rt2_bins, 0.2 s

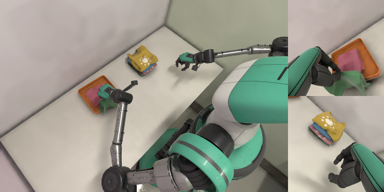R 395 -301 135, 5 0 -100, 100 8 5, 13, tips 15 27 125, 15 67 125, 6 43 74, -10 40 66, -21 39 60. L 545 170 147, 15 1 -99, -99 -7 -15, 0, tips 12 -39 124, 16 -53 126, 7 -45 63, -10 -43 56, -22 -42 51. Base. Camera 158 403 992, 26 -39 -88, -72 -69 10

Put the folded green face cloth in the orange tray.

0 128 128 128 128 128 128 219 128 128 128 128 128 128 128 128 128 128 128 128 128 128 128 138 127 126 128 127 129 255 128 128 128 128 128 128 128 128 128 128 128 128 128 128 128 128 128 128
